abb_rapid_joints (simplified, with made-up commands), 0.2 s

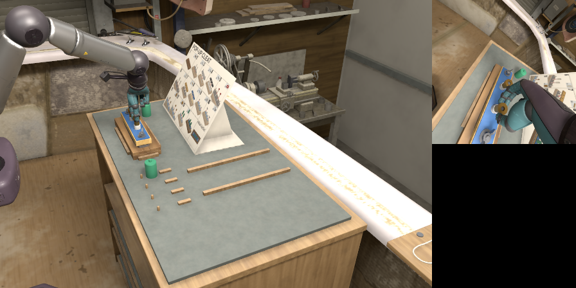R joints 11 38 27 86 11 51 -77, 556 147 121, -3 -18 -98, 15 97 -18, 20, tips 15 28 124, 24 61 125, 6 63 125, -10 40 62, -21 40 56. Torso joints 705. Base. Camera 266 -1140 792, 36 77 -52, 91 -42 0
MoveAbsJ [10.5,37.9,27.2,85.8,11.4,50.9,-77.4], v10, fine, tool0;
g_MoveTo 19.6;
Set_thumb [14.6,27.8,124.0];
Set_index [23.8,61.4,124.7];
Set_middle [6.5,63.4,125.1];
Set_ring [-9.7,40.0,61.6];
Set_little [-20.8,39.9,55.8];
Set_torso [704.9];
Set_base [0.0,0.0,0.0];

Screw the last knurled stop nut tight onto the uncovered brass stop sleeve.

MoveAbsJ [0.7,29.8,14.5,95.8,13.4,32.9,-43.5], v300, fine, tool0;
g_MoveTo 5.1;
Set_thumb [15.9,38.1,121.6];
Set_index [23.0,56.8,123.2];
Set_middle [6.2,57.5,123.1];
Set_ring [-9.7,40.0,58.6];
Set_little [-20.8,39.9,53.8];
